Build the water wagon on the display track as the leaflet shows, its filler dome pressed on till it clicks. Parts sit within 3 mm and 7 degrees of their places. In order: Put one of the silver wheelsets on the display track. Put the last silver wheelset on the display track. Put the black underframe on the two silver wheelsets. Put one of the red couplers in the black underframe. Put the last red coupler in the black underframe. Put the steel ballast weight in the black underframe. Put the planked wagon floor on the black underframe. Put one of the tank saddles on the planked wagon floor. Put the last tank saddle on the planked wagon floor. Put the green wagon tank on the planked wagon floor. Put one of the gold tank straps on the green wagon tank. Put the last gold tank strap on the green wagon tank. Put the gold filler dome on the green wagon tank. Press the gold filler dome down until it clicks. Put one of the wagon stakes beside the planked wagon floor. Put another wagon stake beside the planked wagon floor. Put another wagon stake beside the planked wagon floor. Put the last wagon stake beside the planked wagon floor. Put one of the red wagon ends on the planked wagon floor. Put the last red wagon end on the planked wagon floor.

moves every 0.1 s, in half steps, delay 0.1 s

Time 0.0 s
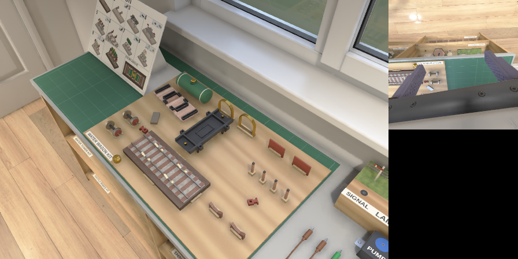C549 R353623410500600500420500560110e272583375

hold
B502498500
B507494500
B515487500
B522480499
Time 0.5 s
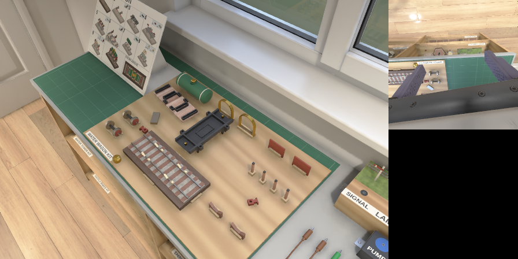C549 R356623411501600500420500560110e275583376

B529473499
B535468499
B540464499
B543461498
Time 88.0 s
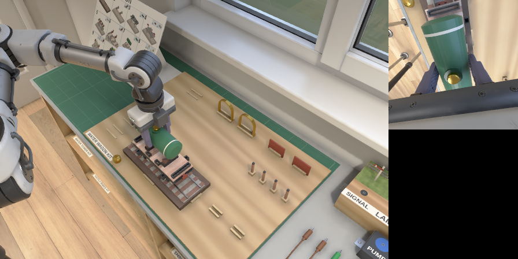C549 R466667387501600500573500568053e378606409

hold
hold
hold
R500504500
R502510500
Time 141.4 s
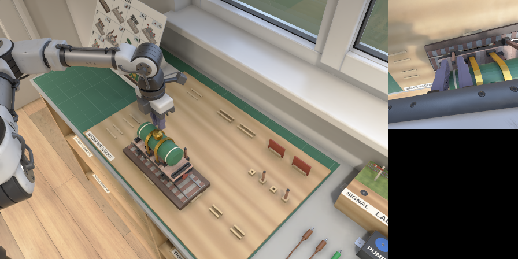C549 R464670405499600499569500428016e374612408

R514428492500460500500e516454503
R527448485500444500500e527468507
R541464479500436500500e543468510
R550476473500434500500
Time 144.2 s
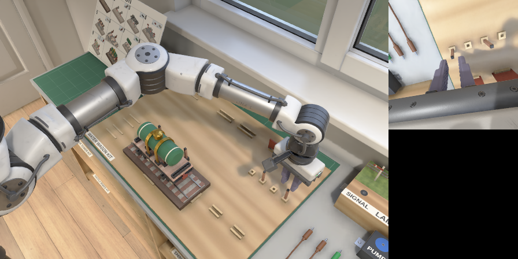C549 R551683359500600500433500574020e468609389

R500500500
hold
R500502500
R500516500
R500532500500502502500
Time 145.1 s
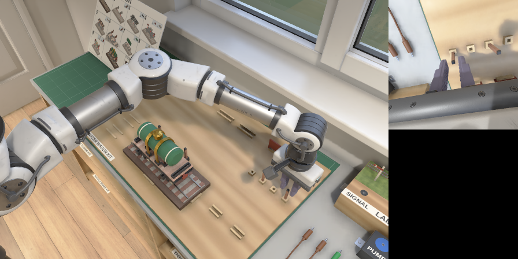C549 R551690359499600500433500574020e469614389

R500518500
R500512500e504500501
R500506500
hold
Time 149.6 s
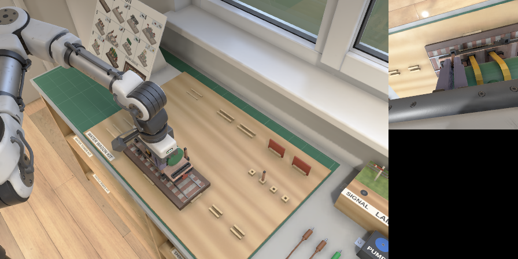C549 R468673369500600500433500574005e390597411

R502514500
R500514500
R500514500
R500512500
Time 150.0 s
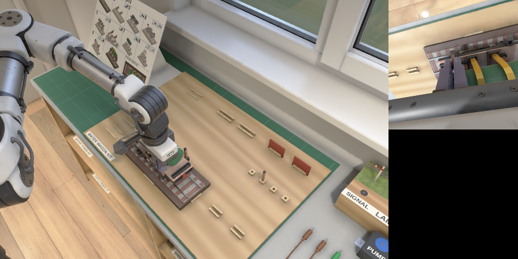C549 R468676369500600500433500574005e391599411

R500508500
hold
R500502500
hold
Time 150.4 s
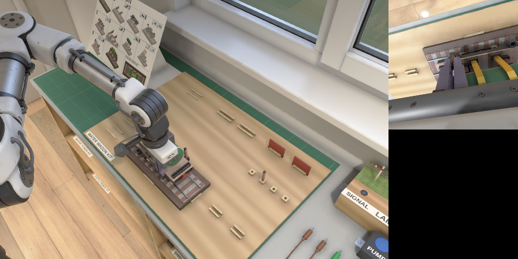C549 R468678369500600500433500574005e391599411

hold
R500500500500500500511
hold
hold
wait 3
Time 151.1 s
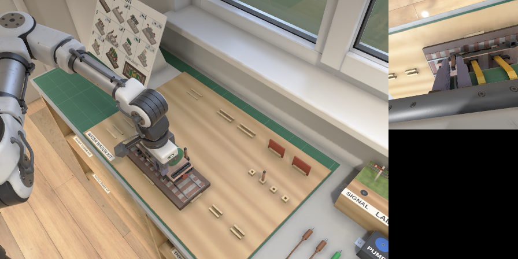C549 R468678369500600500433500574016e391599411

R500488500
R500466500
R502440500e496466491
R508418500e498456489
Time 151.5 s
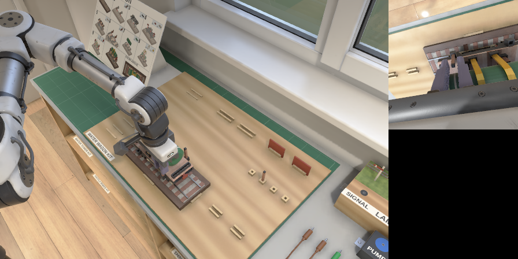C549 R468673369500600500433500574016e390596411

R534422502500500500504e523462494
R573450504e564478504
R603486505e602494507
R613512505e615510506
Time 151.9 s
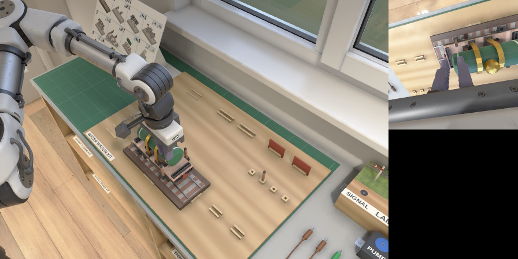C549 R481661370500600500433500574020e401590411

R613524505e607518502
R609532504e605524495
R609538504e600526490
R609542506
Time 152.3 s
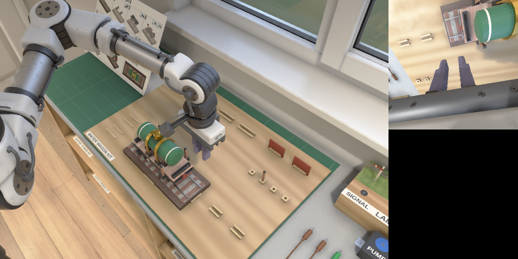C549 R501665371499600500433500574020e424595410

R609546506
R607548506
R599548505e587536470
R591546505e577530468
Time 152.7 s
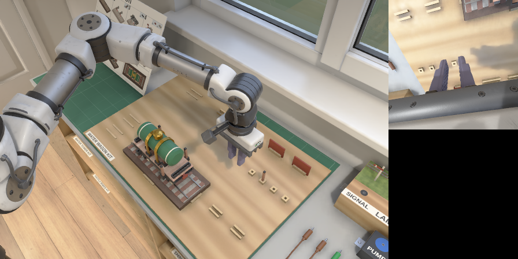C549 R523675373499600499433500574020e443603406

R574540506
R556534505
R534524502
R516512501
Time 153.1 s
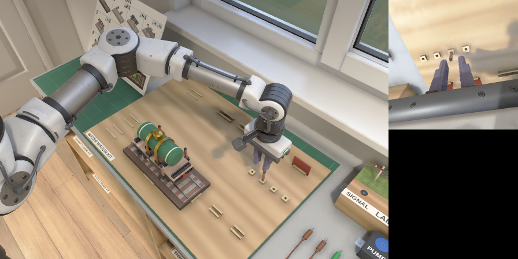C549 R537682374499600500433500574020e453608401

hold
hold
hold
R500518500
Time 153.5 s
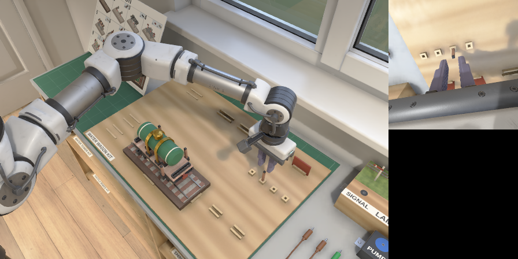C549 R538683374500600500433500574020e453608401

R500534500
R500538500
R500530500
R500524500
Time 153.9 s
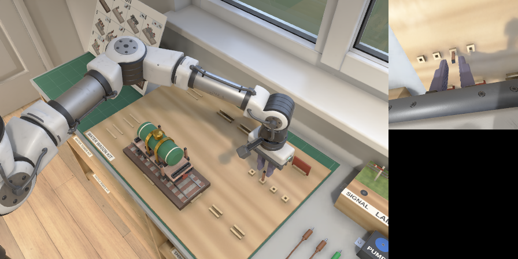C549 R538690374500600500433500574020e454612400

R500522500e500508500
R500520500e500502500
R500514500
R500508500
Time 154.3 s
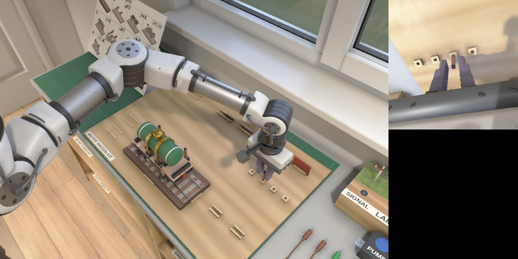C549 R538694374500600500433500574020e454613400

R500502500
hold
R500500500500498498480
hold
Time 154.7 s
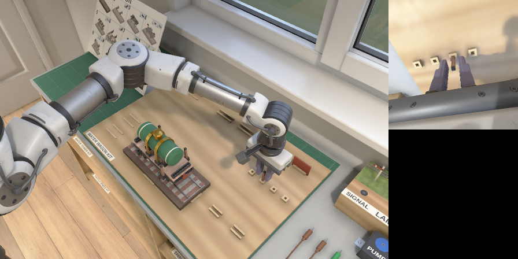C549 R538694374500600500432500574020e454613400

R500500500500500500500
hold
hold
hold
hold
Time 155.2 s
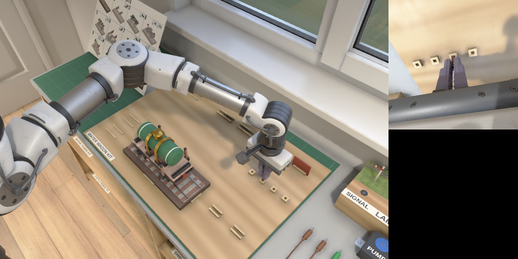C549 R538694374500600500432500574005e454613400

hold
R500488500
R498474502
R481452505
R462436507
R441426513e444452528
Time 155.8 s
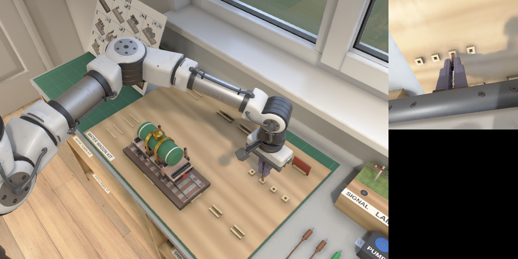C549 R535687374500600500432500574005e450609403

R424424516e427446531
R413426518e415448531
R409430517e409454528
R405436519e408456521
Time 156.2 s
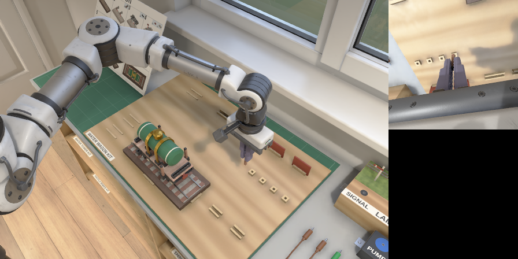C549 R520672377501600500432500574005e433599409

R404438521e403458516
R403442520e398464511
R401444520e393468506
R398448521e390472499
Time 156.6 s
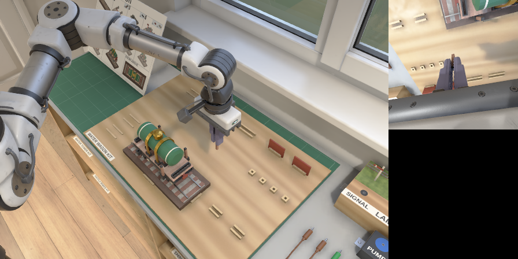C549 R500659381501600500432500574005e412591411

R396452523e385478494
R394460523e382484488
R392466522e380488479
R390478522
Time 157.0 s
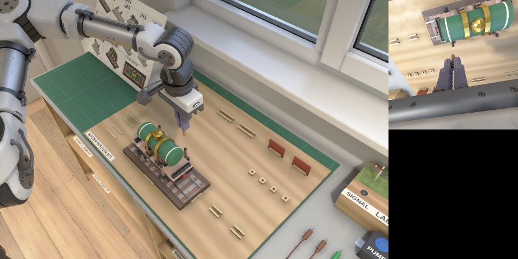C549 R479649385501600500432501574005e388587408

R388490523
R394518523
R404544521e397532462
R432574514e428540474
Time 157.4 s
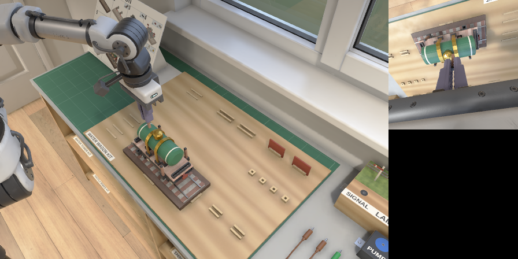C549 R456650389501600500432501574005e364592400

R460590509e459544488
R483588503e485542501
R494574501e495534505
R498550500e503522505
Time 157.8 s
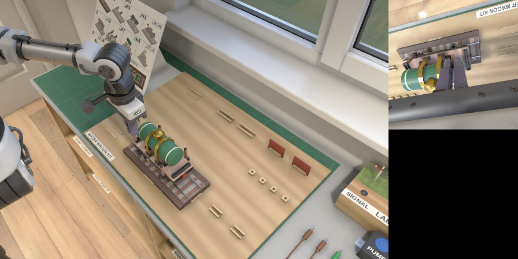C549 R449667391500600500432501574005e359600399

R500528500
R502510500
hold
R500500500
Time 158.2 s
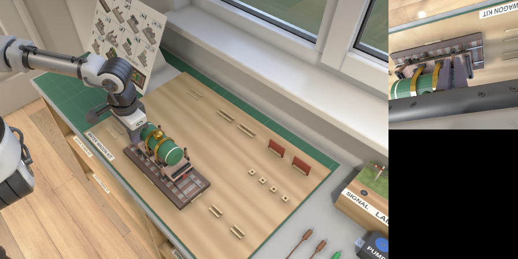C549 R449672390500600500432500574005e359602400

hold
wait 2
R500508500
R500516502
R500518502
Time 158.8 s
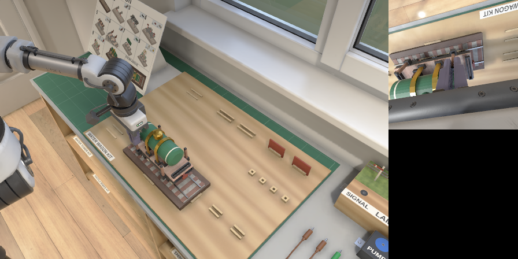C549 R448674391500600500432500574005e359603400

R500514500
R500512498
R500512500
R500512500
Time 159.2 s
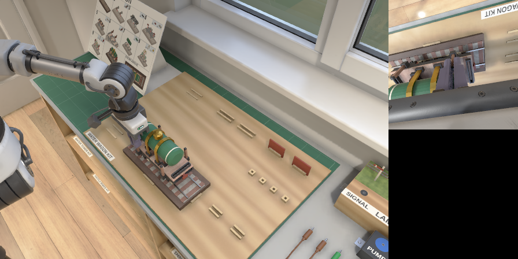C549 R448677391500600500432500574005e359604400

R500510500
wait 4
R500500500500500500511
hold
hold
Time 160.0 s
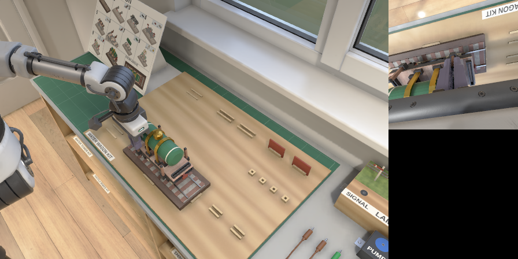C549 R448678391500600500432500574005e360605400

hold
hold
hold
R500496500
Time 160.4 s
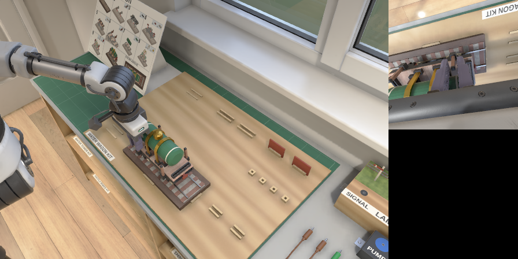C549 R448678391500600500432500574016e360605400

R500476500
R500452500
R500424502e494458491
R508408501500500500540e501446492
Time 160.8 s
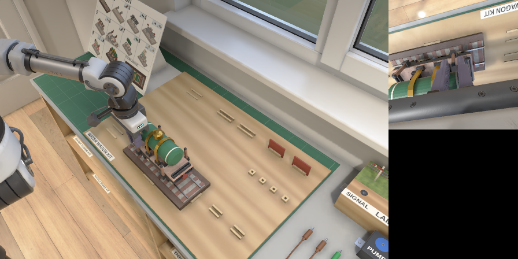C549 R448671391501600500432500574016e359601399

R540414504500500500540
R577436504500500500540
R602468507500500500540
R613492507500500500540
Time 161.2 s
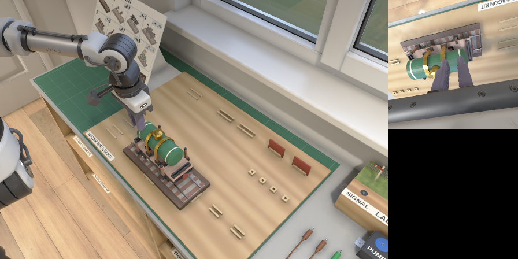C549 R459656392501600500432500574026e372593405

R617510508500500500537e623498538
R617516508e619504529
R616524510e616510520
R614528509e618518512
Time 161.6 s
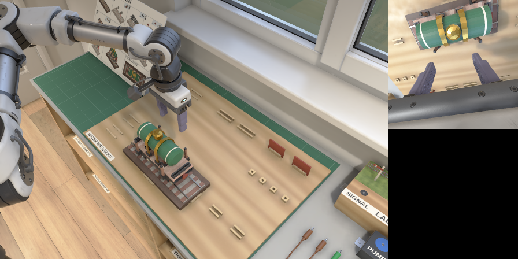C549 R482657394500600500432500574070e397594411

R615530508e615522506
R613534507e610524499
R612538509e607528492
R612538511e607532486
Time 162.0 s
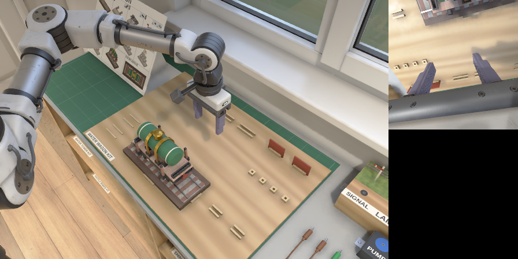C549 R506664396500600500432500574070e420598412

R610540511e604530479
R608544508e601530472
R608546508
R606550510500500500500
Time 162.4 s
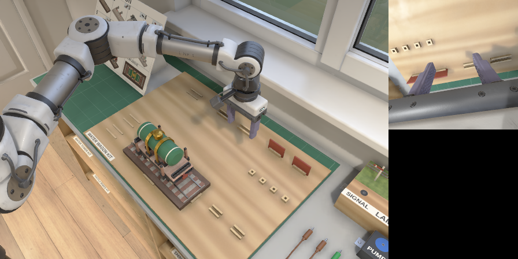C549 R528672397500600500432500574070e442605406

R598550510
R584548508
R562544508
R542538506
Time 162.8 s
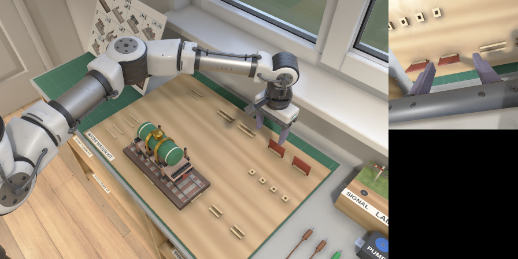C549 R547682399499600499432500574070e460613397

R519524506
hold
R500500502
hold
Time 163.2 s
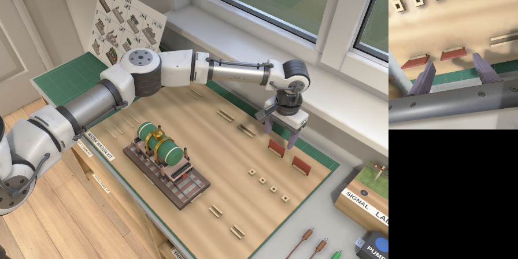C549 R551686400499600500432500574070e462615395

hold
hold
R500518500e502504498
R500534500e505514497
R500540500e503516496
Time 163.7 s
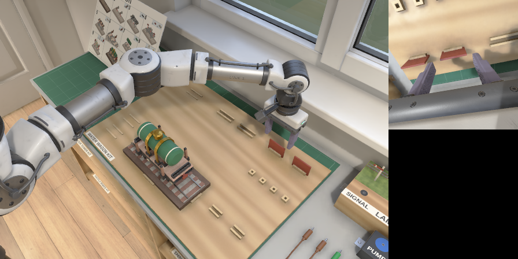C549 R551688400499600500432500574070e462617394

R500532500
R500528500
R500524500
R500522500
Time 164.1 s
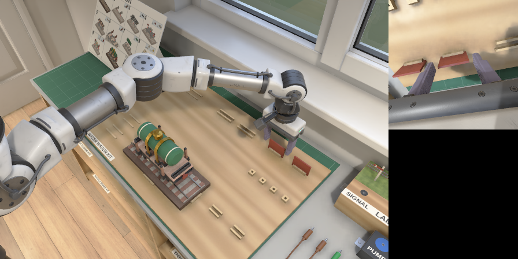C549 R551695400499600500432500574070e463620394

R500516500
hold
hold
R500500500500500500482
